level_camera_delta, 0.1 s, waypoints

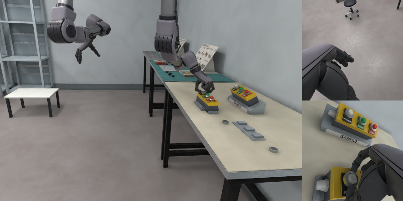R 321 349 1131, -1 100 0, 92 1 -38, 16, tips 14 24 109, 23 67 110, 5 45 63, -12 43 55, -28 40 50. L -375 188 1274, 23 92 33, 95 -28 13, 96, tips 15 12 123, 26 -105 124, 5 -106 125, -16 -106 122, -40 -102 103. Base. Camera 1211, 1 34 94, 100 -4 0

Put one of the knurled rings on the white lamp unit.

R503500500501415499505t499496500i500503500m500499500r500500500l500499501 L500500500500500500500 B500501500
